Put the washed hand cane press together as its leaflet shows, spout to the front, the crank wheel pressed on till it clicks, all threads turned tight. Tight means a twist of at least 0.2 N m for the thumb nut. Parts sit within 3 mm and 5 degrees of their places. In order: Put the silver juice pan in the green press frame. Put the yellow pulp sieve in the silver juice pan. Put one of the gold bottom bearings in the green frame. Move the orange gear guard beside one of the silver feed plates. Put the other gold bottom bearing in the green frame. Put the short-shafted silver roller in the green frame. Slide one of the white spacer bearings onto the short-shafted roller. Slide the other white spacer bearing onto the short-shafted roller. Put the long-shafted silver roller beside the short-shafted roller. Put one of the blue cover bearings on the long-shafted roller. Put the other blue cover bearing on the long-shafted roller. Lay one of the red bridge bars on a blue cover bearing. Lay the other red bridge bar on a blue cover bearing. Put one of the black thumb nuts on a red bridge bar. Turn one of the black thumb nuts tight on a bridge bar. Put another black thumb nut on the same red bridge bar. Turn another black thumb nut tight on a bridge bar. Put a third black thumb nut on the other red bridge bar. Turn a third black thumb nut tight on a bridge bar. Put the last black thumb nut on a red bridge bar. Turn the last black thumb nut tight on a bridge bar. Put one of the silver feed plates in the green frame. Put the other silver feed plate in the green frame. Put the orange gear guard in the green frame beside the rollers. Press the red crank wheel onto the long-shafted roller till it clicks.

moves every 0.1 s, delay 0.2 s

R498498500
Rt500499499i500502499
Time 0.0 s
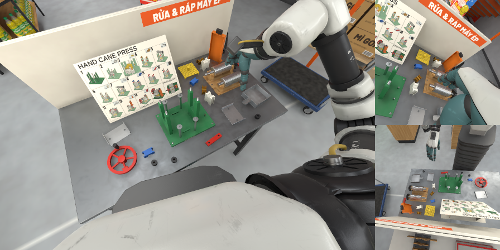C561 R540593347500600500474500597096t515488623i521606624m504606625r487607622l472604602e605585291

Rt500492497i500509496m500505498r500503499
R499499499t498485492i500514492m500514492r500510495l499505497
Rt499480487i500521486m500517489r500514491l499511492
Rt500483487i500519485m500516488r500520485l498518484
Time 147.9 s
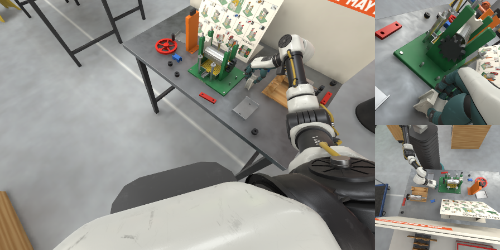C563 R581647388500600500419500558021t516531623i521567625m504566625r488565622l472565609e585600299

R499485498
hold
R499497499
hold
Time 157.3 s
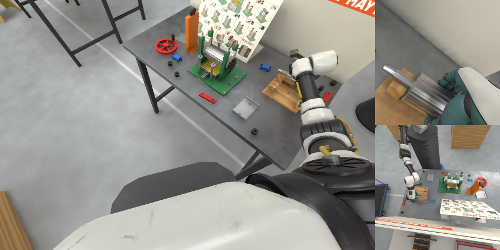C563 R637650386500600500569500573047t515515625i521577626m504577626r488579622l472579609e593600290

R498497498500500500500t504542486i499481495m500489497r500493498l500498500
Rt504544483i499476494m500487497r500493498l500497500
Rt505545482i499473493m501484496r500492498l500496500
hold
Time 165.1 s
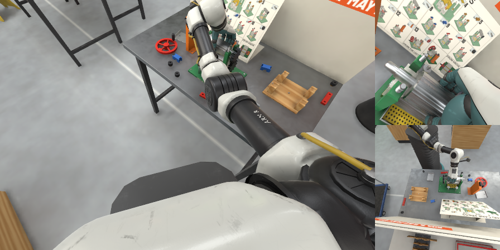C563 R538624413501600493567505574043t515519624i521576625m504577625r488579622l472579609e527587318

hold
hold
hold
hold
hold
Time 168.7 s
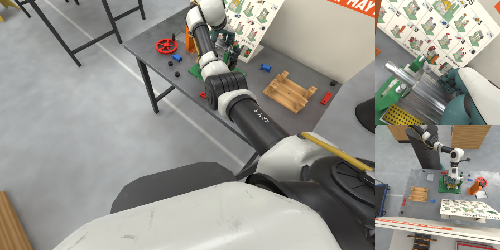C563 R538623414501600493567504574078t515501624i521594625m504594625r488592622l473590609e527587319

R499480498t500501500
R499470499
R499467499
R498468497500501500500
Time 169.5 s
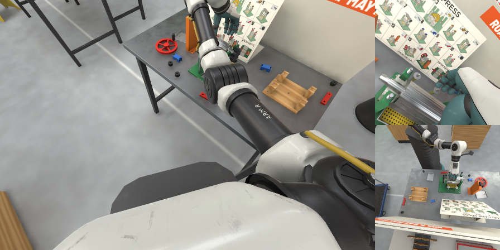C563 R537607413500600493568505573072t515503624i521590625m504591625r488591621l472592608e526581322

R493496494
hold
hold
hold
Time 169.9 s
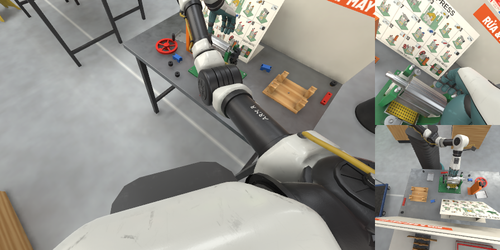C563 R532604410500600493573504568072t515503624i521590625m504591625r488591621l472592608e523582321

hold
hold
R498499499
hold
hold
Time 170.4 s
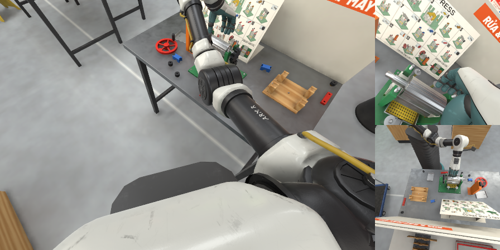C563 R532604410500600493573505569072t515503624i521590625m504591625r488591621l472592608e522582320

hold
B501500501
B506499507
B516497518
B525495528
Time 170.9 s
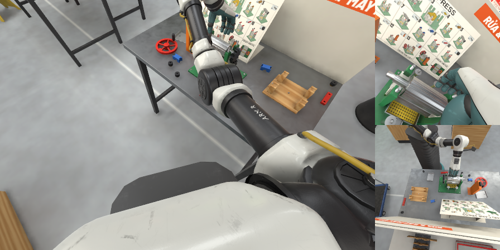C563 R532604410500600493573505569072t515503624i521590625m504591625r488591621l472592608e522582321

B533494535
B537493540
B539493543
B538493542
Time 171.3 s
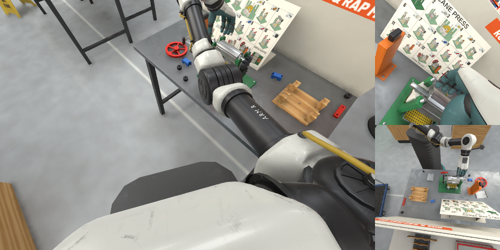C563 R532604411500600493573505569072t515503624i521590625m504591625r488591621l472592608e522581322

B533494537
B526495529
B518496520
B508498510
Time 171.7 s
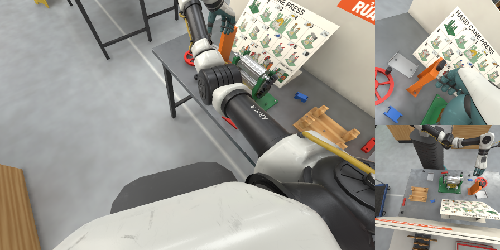C563 R532605409500600493573505569072t515503624i521590625m504591625r488591621l472592608e522582319

hold
hold
hold
hold
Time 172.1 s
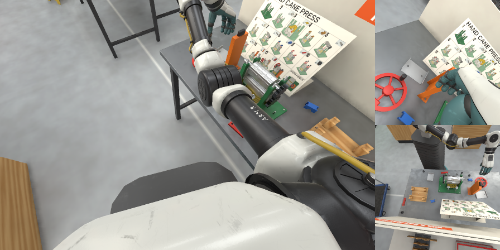C563 R532604409500600493573505569072t515503624i521590625m504591625r488591621l472592608e522582319

hold
hold
hold
hold
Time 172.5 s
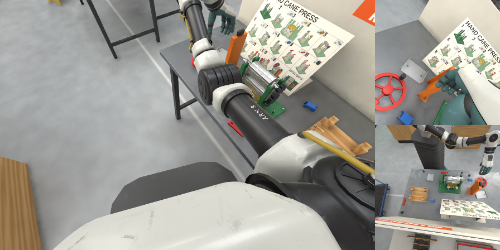C563 R532605410500600493573505569072t515503624i521590625m504591625r488591621l472592608e522582321

hold
hold
Rt500499500i500502500
Rt500495501i501507501m501504501r500487498l501496501
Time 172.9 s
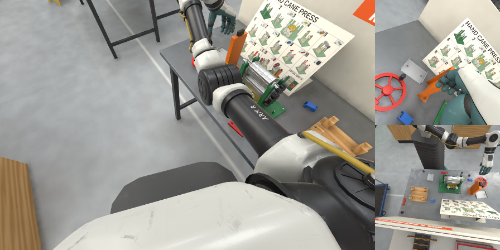C563 R532604410500600493573505569072t515503624i521590625m504591625r488591621l472592608e522582321

Rt500489500i502512500m502509501r500464486l503475501
Rt500487498i502511499m502514500r502452462l507450484
Rt500490498i502508499m502512500r502465453l506452461
Rm501507499r502484464l503472454
Rl500495467
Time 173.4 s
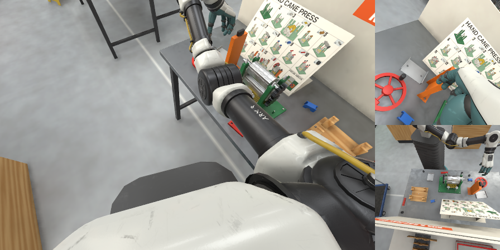C563 R532604410500600493573505569092t515493625i523601625m505599626r488555607l476566609e522582320

hold
Rt500503501i500496501m500497500r500500494l500501495
R502506492502503499500t500511501i500486501m500488500
R505515484504506499500t500511501i500486501m500487500
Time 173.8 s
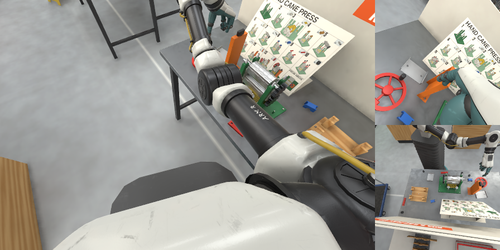C563 R532604410500600493573505569096t515488623i524605624m506606625r490540571l478539562e522582320

R507524479505508498500t500513500i500489500m500488500
R508529479505509498500t500511500i500490500m500488500
R506540483504507498500t500513500i500489500m500488500
R504548490502504499500t500514500i500489500m500488500
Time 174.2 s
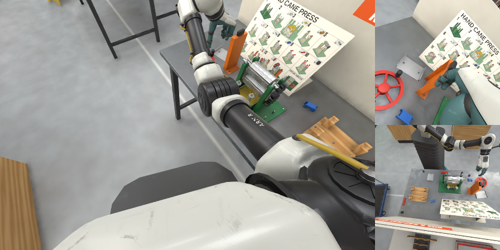C563 R534611405501600498578500563077t515500624i524591626m506593625r490540566l478539560e523592315

R502548494501502499500t500504500i500500499m500499500
R501538497t501517498i499494499m500493499r500501498l501501498
R499523498t500503500i500497500m500496500r500501500l501500500
Rr500500501
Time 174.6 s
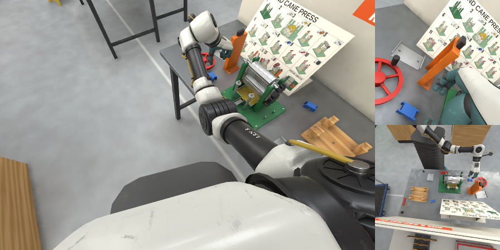C563 R536631400503600502582496557051t515514624i524580626m506580625r490540566l478539560e524603307

Rt501510498i500493499m500494499r500499500l500500499
Rt500498500i500499500m500500501r500500501l500500501
Rm500501500l500501500
Rl500500501
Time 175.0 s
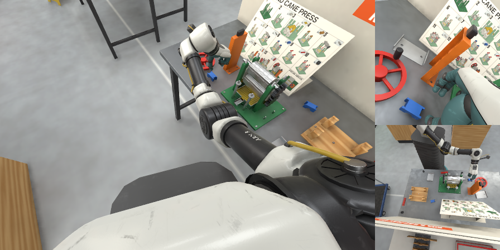C563 R536637400503600502582496557041t515520624i523576625m506576625r490540566l479539559e525605306

R500498500
hold
hold
hold
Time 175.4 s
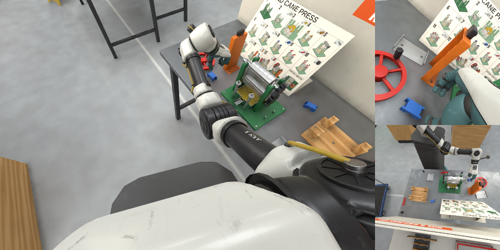C563 R536637400503600502582496557043t515518624i523576625m506576625r490540566l479539560e525604306

R499509499500501501500
R498521499
R499527498
R499527498
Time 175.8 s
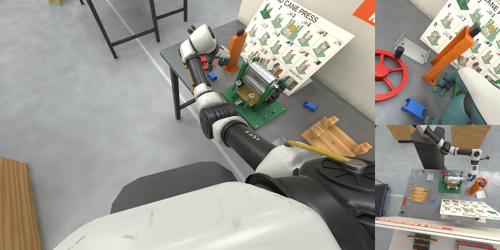C563 R536640401502600502583497556043t515518624i523576625m506577625r490540566l478539560e525604306

R499525499
R499520499
R499511498
R500502498
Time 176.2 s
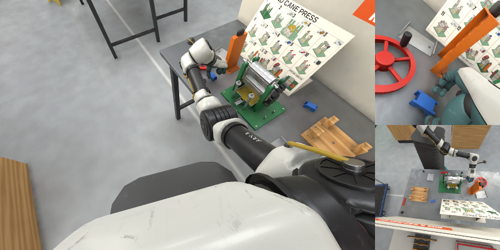C563 R536653400502600502583497556043t515518624i523576625m506577625r490540567l478539560e525606305

hold
hold
R499498499t500506500i500494500m500495500
Rt500512500i500488500m500489500
Rt500512500m500489500
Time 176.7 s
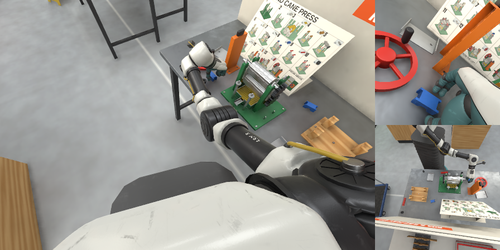C563 R536655400502600502583497556043t515518624i523576625m506577625r490540567l478539560e525606305

Rt500504500i500498500m500498500r500500499
Rt502517495i499492497m500493497r500500497l500500498
Rt504532487i498484494m499486494l501500497
R499497499t505541480i497478492m499480491r500500497
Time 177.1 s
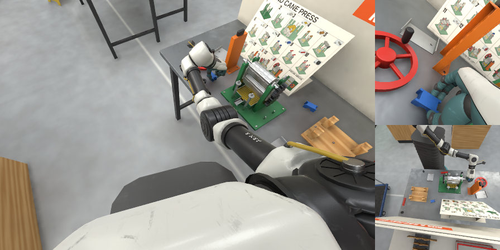C563 R536655400502600502583497556024t515527624i524566626m506567625r490540566l478539560e525606305

R500491499t505539480i497478492r500500497l501501497
R500483499t505539480i497477491m500480491r500500497
R500479498t504536482i498478492m500482492r500500497l501500498
R499478498t504533485i498480493m500483493r500500497l500500498
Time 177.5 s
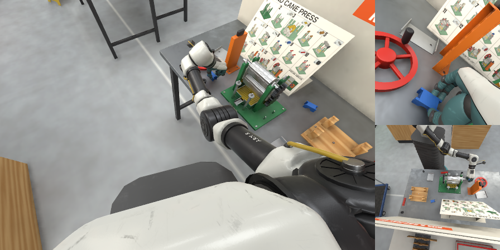C563 R536653400502600502583497556020t515531623i523566625m505566624r490540563l479539557e525606305

R499485499t503530487i498482494m499485494l500500498
Rt503526490i498485496m499487496r500501497l500500498
Rt502522492i499487496m499489496l500501498
Rt502520493i499488496m499490496
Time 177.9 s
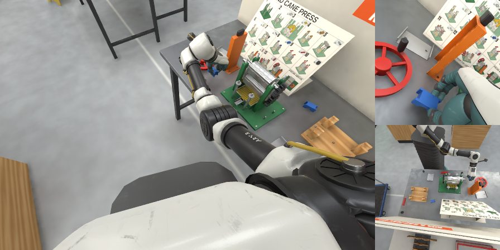C563 R536646400502600502583497556020t515531623i523565625m507566624r490540559l479540554e525606305

R500495499t501516495i499490497m499492497r500501498
R504484497500495500500t501515495i499491497l500501499
R508471495500489500500t502517494r499501499
R515461492501482500500t502520494i498489497m499491497r499502499
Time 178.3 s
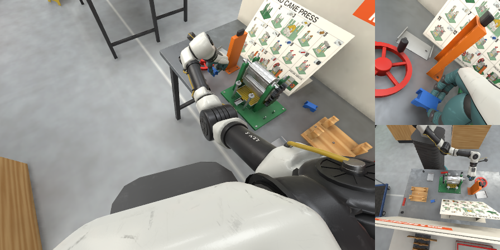C563 R536645400502600502583497556021t515530624i524565625m507566625r490541557l478541552e525605305

R519456491501475500500t502522492i498488496m499490496
R522457490500472500500t503526490i498486495m499488495
R522459490500472501500m500488495
R523461490500471501500t503527490i498485496m500487495
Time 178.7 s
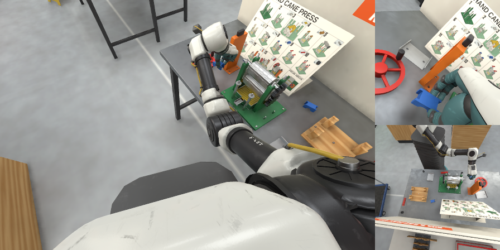C563 R542630398501600503565496576021t515530624i523565625m506566625r490543556l478542551e532611302

R523463490500471500500
R523465490500471500500
R522467490500471501500t503525491i498487496m499489496
R522470490500471501500t503523492i499488496m499490496
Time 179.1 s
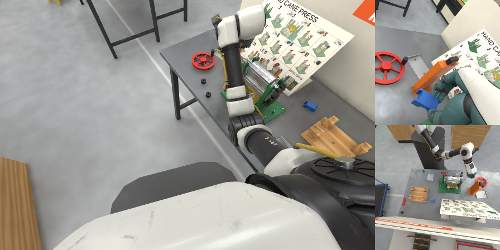C563 R552614394499600504527496596020t515530624i524565625m506565624r490543556l478542551e550611303

R522473490500471501500t502521493i499489496m500491497
R523477490500471501500t502519494
R522483491500473502500i498490497m500492497
R518496493500478502500t502518494
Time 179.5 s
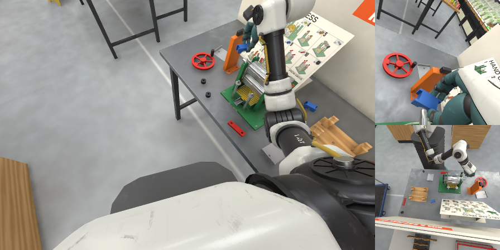C563 R562602390498600503482496598020t515530624i524565625m506565625r490543556l478542551e575603302

R514509494500483501500t502519494
R508519496500490501500
R503522499t502520494i499489497m500491497
R500515499t502521493m500490496
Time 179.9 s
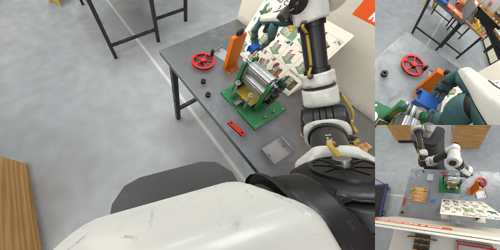C563 R570600387496600502450496586021t515529624i523565625m506566625r490543556l478542551e593594298

hold
hold
hold
R499499499500501500500t502519494m499491497
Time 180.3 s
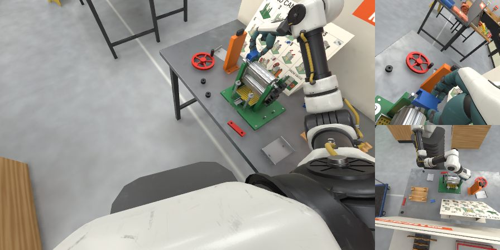C563 R571607387495600502447496585021t515529624i524565625m507565625r490543556l478542551e594595295

R499501499499502500500
R499504499
R499507499
R499508499
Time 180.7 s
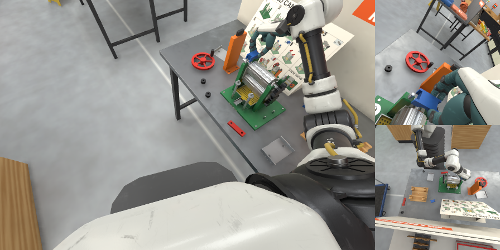C563 R571608387495600501449496586021t515529624i524565625m506565625r490543556l478542551e594595295

R499508498t502514496i499492498m500494498
Rt501505499i500497499m500498499
R499500499t500499500i500501500m500501500
Rt500497500i500503500m500503500
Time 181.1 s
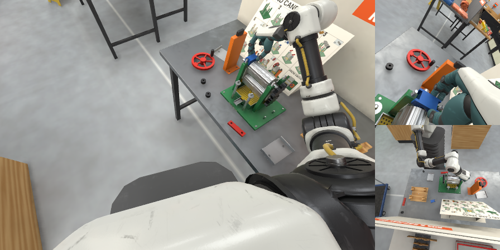C563 R571612387495600501449496586021t514529624i524565626m506566625r490543556l478542551e594597294

Rt500495500i500505500m500505500
Rt501491500i500508500m500508500r500498504l501498502
Rt501490501i500506500m500505500r500499503l501497503
Rt502490501i500503500m500502500r500498507l500499504
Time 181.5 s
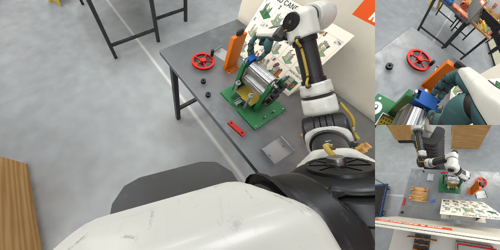C563 R571612387495600501449497586027t514527624i524569626m506570625r490543556l478542551e594597294

Rt502492501r500500504l500499503
Rr500499503
Rr500500502l501500502
Rt503497500r500500502l501500502
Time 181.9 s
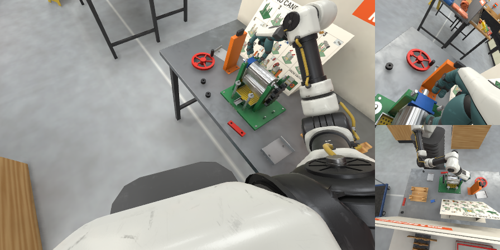C563 R571612387495600501449497586040t514519624i524574626m506574625r490541562l478539555e593597294

Rr500500502
Rr500500502l500500502
Rt503499501l500500502
hold
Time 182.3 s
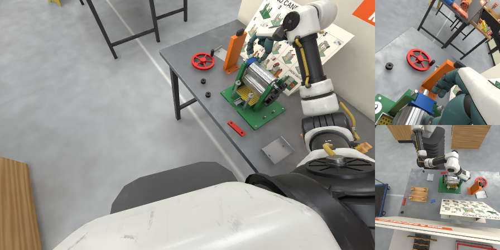C563 R571612387495600501449497586041t514518624i524574626m506574625r490541564l479539558e593597294

Rt503500501r500499501
hold
R499495499t502500500
R499486499t502501500
R501477500501501500500t500501500
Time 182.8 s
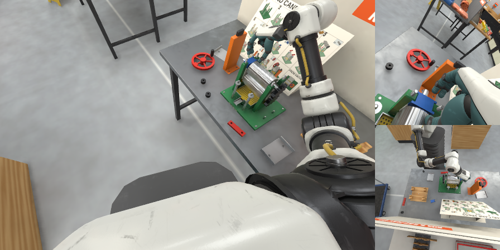C563 R571612387495600501449497586040t515518625i524574626m506574625r490540566l478539559e593597294

R504476500501503500500t499502500
R506481500500503501500t498501500
R504490499
hold
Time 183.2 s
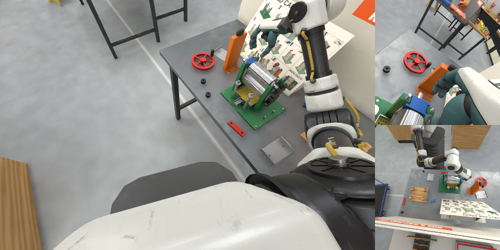C563 R572604387495600502450496587039t517519625i524574626m506574625r490540566l478539559e594594296

hold
hold
R498498499 B496497500
B489493500
